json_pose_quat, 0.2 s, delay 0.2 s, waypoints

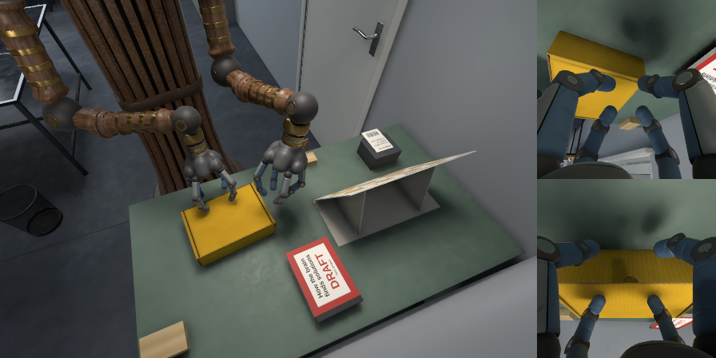R 497 21 72, 38 -1 -93, 67 69 27, 105, tips 0 -62 179, 62 0 179, -1 63 179, -62 1 179. L 631 189 150, 18 -38 -91, 41 87 -28, 49, tips 0 34 179, 34 0 179, 0 -34 178, -34 0 178. Base. Camera 1028 -24 849, -53 25 -81, 46 89 -2
{"right": {"position": [0.497, 0.021, 0.072], "rotation": [0.179, 0.385, 0.903, 0.071], "gripper": 0.105, "thumb": [0.000, -0.062, 0.179], "index": [0.062, 0.000, 0.179], "middle": [-0.001, 0.063, 0.179], "ring": [-0.062, 0.001, 0.179]}, "left": {"position": [0.631, 0.189, 0.150], "rotation": [0.129, 0.190, 0.958, -0.173], "gripper": 0.049, "thumb": [0.000, 0.034, 0.179], "index": [0.034, 0.000, 0.179], "middle": [0.000, -0.034, 0.178], "ring": [-0.034, 0.000, 0.178]}, "base": [0.000, 0.000, 0.000]}

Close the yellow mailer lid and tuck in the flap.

{"right": {"position": [0.497, 0.021, 0.077], "rotation": [0.183, 0.385, 0.902, 0.074], "gripper": 0.104, "thumb": [0.000, -0.061, 0.179], "index": [0.061, 0.001, 0.179], "middle": [0.001, 0.061, 0.179], "ring": [-0.062, 0.000, 0.179]}, "left": {"position": [0.611, 0.218, 0.168], "rotation": [0.144, 0.003, 0.963, -0.226], "gripper": 0.050, "thumb": [0.000, 0.035, 0.179], "middle": [0.000, -0.035, 0.179], "ring": [-0.035, 0.000, 0.179]}}
